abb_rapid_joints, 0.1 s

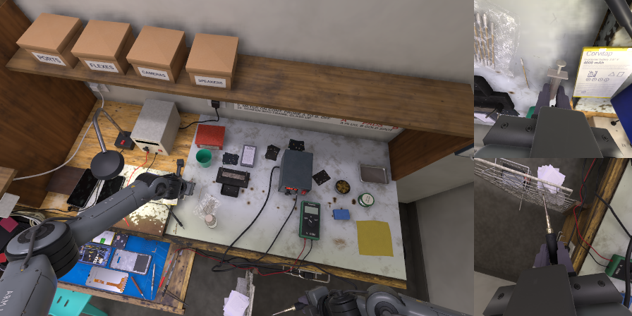R joints -18 65 -57 129 -27 -49 -1, 72 -205 926, -4 21 -98, 98 20 0, 20. L joints 47 26 -92 61 -29 -23 -93, 525 167 823, 32 -13 -94, 38 92 0, 16. Torso joints 639. Base. Head -6 66. Camera 219 -6 1749, 41 -4 -91, -10 -99 0
T_ROB_R: MoveAbsJ [-17.5,64.8,-57.3,129.4,-27.1,-49.0,-1.3], vmax, fine, tool0;
T_ROB_R: g_MoveTo 19.9;
T_ROB_L: MoveAbsJ [46.8,26.4,-92.0,61.5,-29.3,-22.8,-93.1], vmax, fine, tool0;
T_ROB_L: g_MoveTo 15.9;
Set_torso [638.8];
Set_base [0.0,0.0,0.0];
Set_head [-5.8,66.0];

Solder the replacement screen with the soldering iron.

T_ROB_R: g_MoveTo 0.0;
T_ROB_L: MoveAbsJ [46.7,26.3,-92.1,61.3,-29.1,-22.8,-93.2], vmax, fine, tool0;
T_ROB_L: g_MoveTo 30.9;
Set_head [-5.6,65.9];
